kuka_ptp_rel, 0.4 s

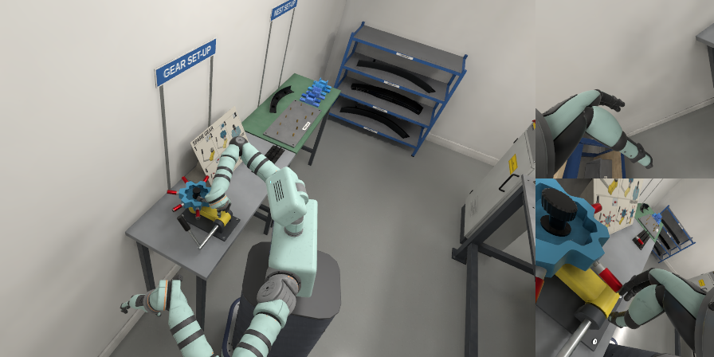R joints 97 61 -82 131 -129 140 -35, 339 -204 126, 3 8 -100, -34 -94 -9, 31, tips 12 17 105, 18 61 105, 3 61 105. L joints 54 91 -22 119 108 -95 73, 478 333 245, 0 0 -100, -100 0 0, 81, tips 13 10 103, 18 -89 104, 3 -89 105. Torso joints 230. Base. Camera 198 738 1301, -2 -72 -69, -98 -12 15

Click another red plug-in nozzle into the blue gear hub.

R: PTP_REL {A1 1.49, A2 0.13, A3 -1.61, A4 -3.28, A5 -0.19, A6 -0.53, A7 -3.29}
R: GRIP(30.5)
L: PTP_REL {A1 0.47, A2 -0.66, A3 -0.44, A4 -0.46, A5 -0.18, A6 -0.47, A7 0.02}
